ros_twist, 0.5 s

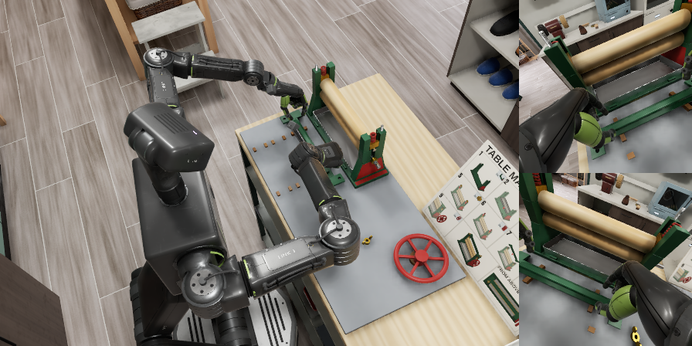R 456 200 92, -5 34 -94, 99 15 -1, 17, tips 15 24 124, 15 69 125, 6 43 74, -10 40 66, -21 39 60. L 434 407 88, 5 -33 -94, -99 -12 -1, 17, tips 15 -24 124, 15 -69 125, 6 -43 74, -10 -40 66, -22 -39 59. Base. Camera 161 -618 1310, 6 56 -82, 96 -26 -11

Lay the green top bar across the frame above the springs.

right_twist: {linear: {x: 0.001, y: 0.004, z: -0.006}, angular: {x: 0.01, y: 0.01, z: 0.00}}
right_gripper: {position: 0.017}
right_thumb: {thumb_x: 0.000, thumb_y: 0.000, thumb_z: 0.000}
right_index: {index_x: 0.000, index_y: 0.000, index_z: 0.000}
right_middle: {middle_x: 0.000, middle_y: 0.000, middle_z: 0.000}
right_ring: {ring_x: 0.000, ring_y: 0.000, ring_z: 0.000}
right_little: {little_x: 0.000, little_y: 0.000, little_z: 0.000}
left_twist: {linear: {x: 0.000, y: -0.002, z: -0.004}, angular: {x: -0.01, y: 0.01, z: 0.02}}
left_gripper: {position: 0.017}
left_thumb: {thumb_x: 0.000, thumb_y: 0.000, thumb_z: 0.000}
left_index: {index_x: 0.000, index_y: 0.000, index_z: 0.000}
left_middle: {middle_x: 0.000, middle_y: 0.000, middle_z: 0.000}
left_ring: {ring_x: 0.000, ring_y: 0.000, ring_z: 0.000}
left_little: {little_x: 0.000, little_y: 0.000, little_z: 0.000}
cmd_vel: {linear: {x: 0.000, y: 0.000}, angular: {z: 0.000}}
